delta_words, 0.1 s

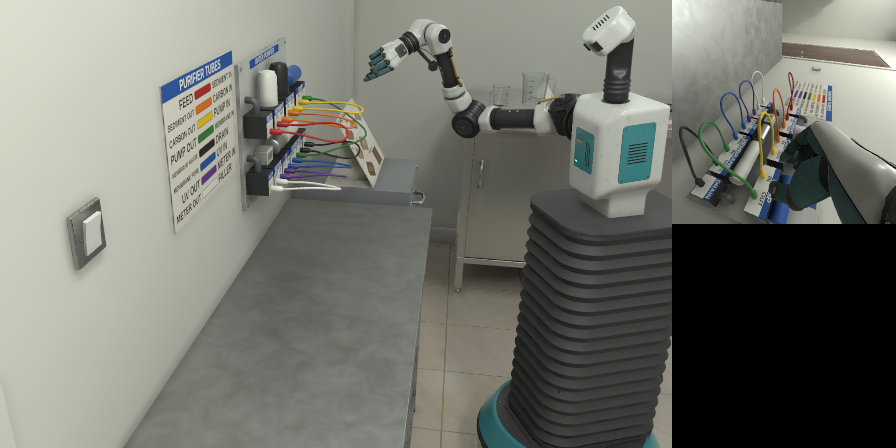R 102 410 2051, -81 56 15, -18 0 -98, 17, tips 15 24 125, 15 69 126, 7 44 74, -10 40 66, -21 39 60. Base. Camera 1668, 0 40 92, 100 0 0

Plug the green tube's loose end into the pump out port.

R right 7 up 4 near 1 tipaway 0 close 1t500500500i500500500m500500500r500500500l500500500 B462515501
